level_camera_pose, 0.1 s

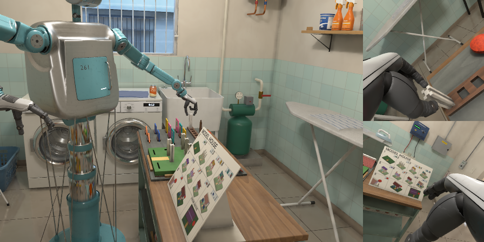R -467 321 985, 33 92 21, 94 -30 -18, 96, tips 15 -12 123, 21 106 124, 4 106 125. L 82 527 2048, 0 100 0, -98 0 -21, 19, tips 15 -23 124, 15 -70 126, 6 -43 74. Base. Camera 1450, 1 27 96, 100 -4 0
R383580496533592521594470482096t500500500i500500500m500500500 L520632762500600500402500479019t500500500i500500500m500500500 B500500500

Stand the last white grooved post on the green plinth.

L520634762500600500402500480012t500496500i500507500
